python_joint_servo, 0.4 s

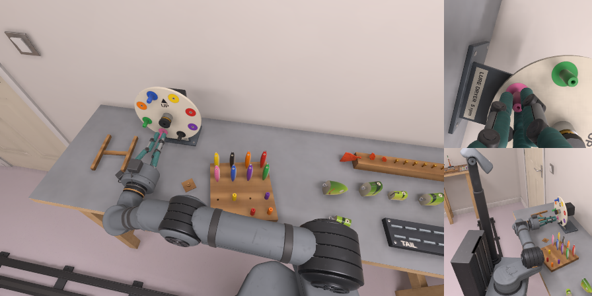R joints -35 -74 86 45 -126 106 125, 298 664 84, 92 38 0, -34 81 48, 12. Torso joints 723. Base. Camera 1 209 669, 51 33 -79, 55 -84 0
arm.servo_j([-0.618, -1.293, 1.495, 0.785, -2.196, 1.857, 2.189])
arm.gripper.move(0.012)
torso.move(0.723)
base.move(0.000, 0.000, 0.000)

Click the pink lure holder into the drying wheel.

arm.servo_j([-0.610, -1.257, 1.509, 0.765, -2.201, 1.805, 2.208])
arm.gripper.move(0.000)
